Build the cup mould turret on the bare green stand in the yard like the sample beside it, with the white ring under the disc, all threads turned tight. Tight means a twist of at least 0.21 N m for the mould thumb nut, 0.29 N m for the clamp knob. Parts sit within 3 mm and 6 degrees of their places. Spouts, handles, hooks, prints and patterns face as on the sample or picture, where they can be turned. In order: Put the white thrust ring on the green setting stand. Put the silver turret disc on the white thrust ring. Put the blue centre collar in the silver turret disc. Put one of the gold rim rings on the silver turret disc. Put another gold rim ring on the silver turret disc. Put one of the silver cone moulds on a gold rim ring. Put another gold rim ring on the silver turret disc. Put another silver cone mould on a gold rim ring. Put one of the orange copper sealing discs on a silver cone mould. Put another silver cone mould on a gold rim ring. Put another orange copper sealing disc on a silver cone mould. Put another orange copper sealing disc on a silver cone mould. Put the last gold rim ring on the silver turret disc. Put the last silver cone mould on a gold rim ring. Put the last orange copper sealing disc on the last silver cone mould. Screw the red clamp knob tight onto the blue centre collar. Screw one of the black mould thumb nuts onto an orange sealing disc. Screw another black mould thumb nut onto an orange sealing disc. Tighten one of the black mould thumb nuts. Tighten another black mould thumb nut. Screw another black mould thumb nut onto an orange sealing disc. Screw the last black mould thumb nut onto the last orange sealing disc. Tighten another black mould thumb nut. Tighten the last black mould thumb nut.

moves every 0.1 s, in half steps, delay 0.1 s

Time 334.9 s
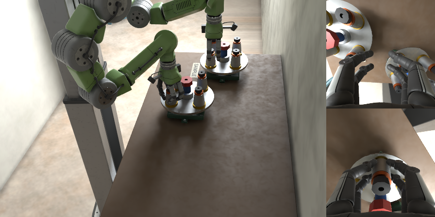C539 R488720532500600501440499580019t520485645i518520646m482520646r482482646e432668479 L534699575500600500488500401033t519525647i518476647m482476647r482524647e462655592

Rt498518491i502466482m502466482r502532483
Rt499506498i501487496m501488496r501512496
R499498496498500501500t500499500i500501500m500501500r500499500
Rt500499500
R499498498t500498500i500501500m500501500r500498500
R497496500t500498500i500501500m500501500r500498500
R497492500t499493500i500505500m500505500r500494500
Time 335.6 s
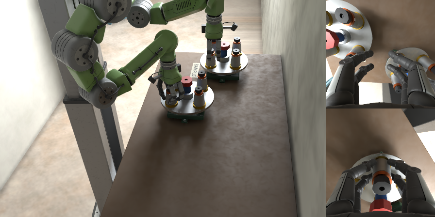C539 R488719532500600500440500580025t520483645i518523647m482523647r482479646e433668480 L534699575500600500488500401033t519525647i518476647m482476647r482524647e462655592

R499484498t499486501i500511500m500512500r500487500
R499470498t499482501i500516499m500519499r500483500
R498446501t499486501i500511500m500512500r500488500
R500428500m500505500
R508426493
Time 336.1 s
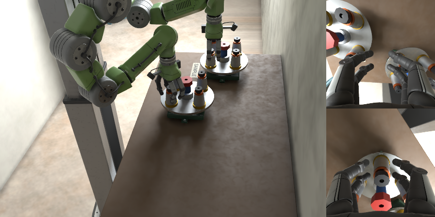C539 R488711532500600500440500580058t519464647i518538647m482539647r482463646e434664481 L534699575500600500488500401033t519525647i518476647m482476647r482524647e462655592

R521438484
R543460470
R564478455
R586490438
R603492426499500498500
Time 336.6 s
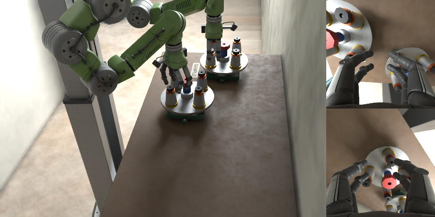C539 R498700525499600501440499580060t518463647i518538647m482538647r482463646e436658488 L534699575500600500488500401033t519525647i518476647m482476647r482524647e462655592

R610494422
R605494426
R588496436497502497500
R568498451
R545502466
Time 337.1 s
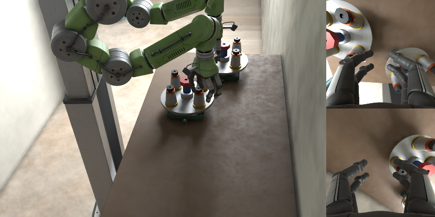C539 R523699507499600500441499580060t518463647i518538647m482538647r482463646e452656496 L534699575500600500488500401033t519525647i518476647m482476647r482524647e462655592

R527500479
R509500492
hold
R498500501
hold
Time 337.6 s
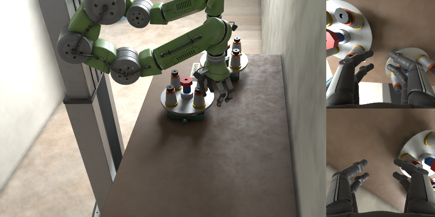C539 R528699503500600500441500581060t518463647i518538647m482538647r482463646e455657496 L534699575500600500488500401033t519525647i518476647m482476647r482524647e462655592

hold
hold
hold
hold
hold
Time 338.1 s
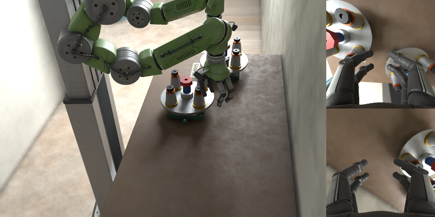C539 R529699503500600500441500581060t518463647i518538647m482538647r482463646e455657496 L534699575500600500488500401033t519525647i518476647m482476647r482524647e462655592

hold
hold
hold
hold
hold
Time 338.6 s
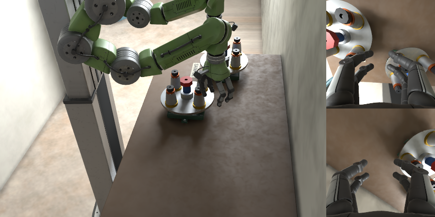C539 R529699503500600500441500581060t518463647i518538647m482538647r482463646e455657496 L534699575500600500488500401033t519525647i518476647m482476647r482524647e462655592

done
